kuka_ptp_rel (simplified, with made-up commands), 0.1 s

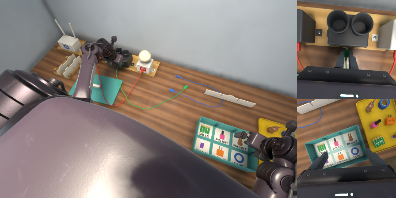R joints -16 -2 2 126 -1 -89 -2, 425 -230 168, 34 0 -94, 0 -100 0, 110. L joints 10 21 34 69 -45 -63 23, 503 533 56, 33 9 -94, 25 -97 0, 12. Torso joints 795. Base. Head 34 62. Camera 107 38 747, 39 27 -88, 56 -83 0

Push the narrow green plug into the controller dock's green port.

R: PTP_REL {A1 0.04, A2 0.04, A3 -0.04, A4 -0.04, A5 0.01, A6 -0.01, A7 0.05}
L: PTP_REL {A1 0.49, A2 0.26, A3 -0.34, A4 -0.70, A5 0.33, A6 0.14, A7 -0.20}
L: GRIP(0.0)
